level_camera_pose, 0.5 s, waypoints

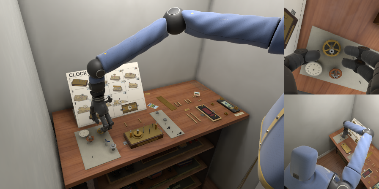R -202 716 809, 0 100 0, 71 0 -71, 47, tips 0 -35 158, 15 34 161, -15 33 160. Base. Camera 1630, 2 53 85, 100 -4 0
R449679452500600500571500429047t500500500i500500500m500500500 B500500500

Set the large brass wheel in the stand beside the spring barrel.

R449686452500600500571500429052t500497503i500502503m500503504
